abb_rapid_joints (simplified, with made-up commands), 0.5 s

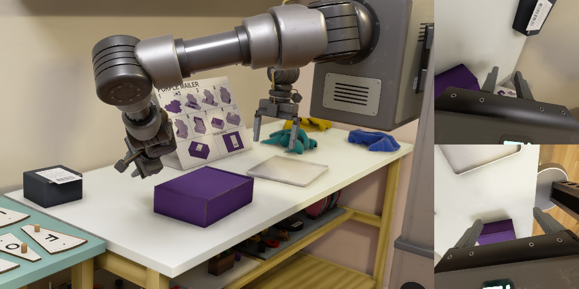R joints 86 39 -104 119 -71 -9 74, 431 -226 962, -1 10 -99, -100 -7 0, 108. L joints 75 44 -122 106 10 -36 13, 602 202 937, 73 -37 -57, 61 -3 79, 35. Torso joints 844. Camera -382 1250 1390, 55 -80 -26, -81 -58 6
T_ROB_R: MoveAbsJ [86.4,39.5,-104.2,119.4,-71.0,-8.9,74.1], v10, fine, tool0;
T_ROB_R: g_MoveTo 108.2;
T_ROB_L: MoveAbsJ [75.3,44.4,-122.0,106.0,10.0,-36.3,12.9], v10, fine, tool0;
T_ROB_L: g_MoveTo 35.4;
Set_torso [844.0];

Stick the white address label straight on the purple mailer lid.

T_ROB_R: MoveAbsJ [86.4,39.5,-104.3,119.2,-70.9,-8.9,73.9], v10, fine, tool0;
T_ROB_L: MoveAbsJ [65.1,42.8,-118.9,73.0,29.6,-2.5,4.3], v300, fine, tool0;
